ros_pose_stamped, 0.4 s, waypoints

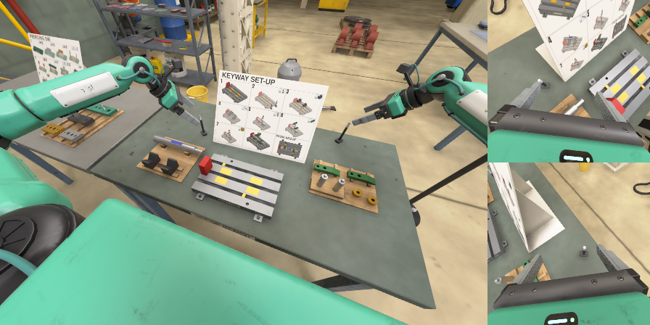R 785 -193 180, 22 60 -77, 92 -39 -4, 110. L 573 409 178, 37 -42 -83, -74 -67 1, 110. Base. Camera 127 29 561, 59 23 -78, 36 -93 0
right_pose: {position: {x: 0.7852, y: -0.1928, z: 0.1796}, orientation: {x: -0.787, y: -0.514, z: -0.275, w: 0.203}}
right_gripper: {position: 0.1100}
left_pose: {position: {x: 0.5727, y: 0.4089, z: 0.1783}, orientation: {x: 0.874, y: -0.389, z: 0.265, w: 0.123}}
left_gripper: {position: 0.1100}
base: {forward: 0.0000, left: 0.0000, turn_left: 0.000}

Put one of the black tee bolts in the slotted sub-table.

right_pose: {position: {x: 0.8055, y: -0.2304, z: 0.1788}, orientation: {x: -0.827, y: -0.479, z: -0.256, w: 0.146}}
left_pose: {position: {x: 0.5727, y: 0.4088, z: 0.1785}, orientation: {x: 0.874, y: -0.389, z: 0.265, w: 0.123}}
base: {forward: -0.0001, left: 0.0002, turn_left: 0.000}
